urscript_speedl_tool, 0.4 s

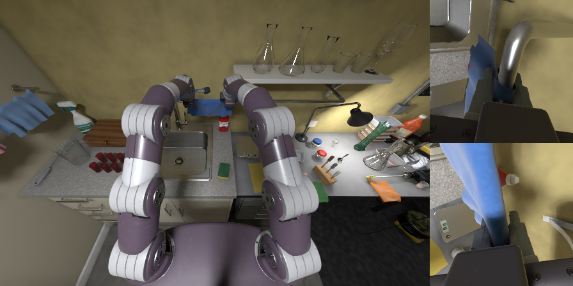R 69 428 671, -1 77 64, 0 -64 77, 23. L -121 429 674, 0 76 65, 0 -65 76, 22. Base. Head 0 48. Camera 1686, 0 74 67, 100 0 0

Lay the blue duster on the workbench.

speedl(in_tool([0.001, 0.000, -0.020, 0.00, 0.00, 0.00]), a=5) # right
rq_move(200) # right
speedl(in_tool([0.000, 0.000, -0.020, 0.00, 0.00, 0.00]), a=5) # left
rq_move(201) # left
set_base([0.000, 0.000, 0.000])
set_head([0.00, 0.00])
